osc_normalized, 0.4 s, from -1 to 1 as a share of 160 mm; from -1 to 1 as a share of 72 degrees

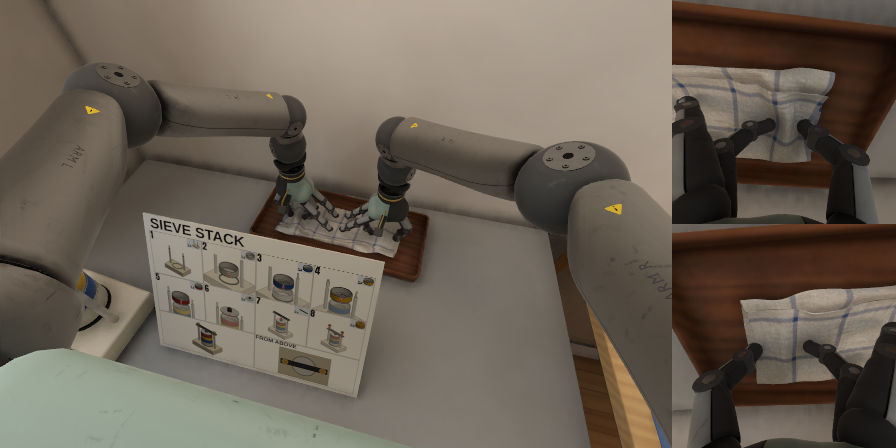R 615 13 26, 1 0 -100, 5 100 0, 47, tips 0 -35 145, 23 102 130, 0 30 146, -23 101 131. L 624 244 25, 0 0 -100, 6 100 0, 24, tips 0 24 143, 23 -95 136, 0 -17 143, -23 -97 134. Base. Camera 129 19 687, 59 14 -80, 24 -97 0

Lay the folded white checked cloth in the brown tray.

[0.004, -0.003, -0.018, 0.000, 0.000, 0.000, 0.55, 0.000, 0.034, -0.007, 0.000, -0.053, 0.043, 0.000, -0.034, -0.002, 0.000, -0.053, 0.045, 0.002, 0.001, -0.002, 0.000, 0.000, 0.000, 0.18, 0.000, 0.071, 0.012, 0.000, -0.031, -0.031, 0.000, -0.060, 0.014, 0.000, -0.024, -0.019, 0.000, 0.000, 0.000]
